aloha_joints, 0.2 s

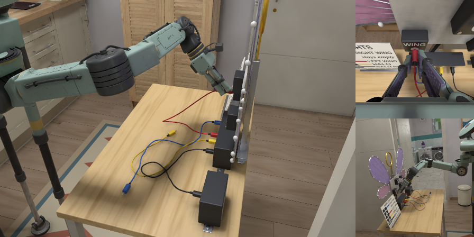R joints -4 107 -91 91 66 -85 -94, 730 451 193, 64 13 -76, 20 -98 0, 13. Torso joints 616. Base. Camera 1003 -451 675, -37 74 -55, 89 45 1
[-0.066, 1.859, -1.585, 1.589, 1.149, -1.479, -1.648, 0.11, 0.616, 0.000, 0.000, 0.000]

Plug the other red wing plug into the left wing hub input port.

[-0.067, 1.855, -1.587, 1.578, 1.145, -1.473, -1.656, 0.00, 0.616, 0.000, 0.000, 0.000]
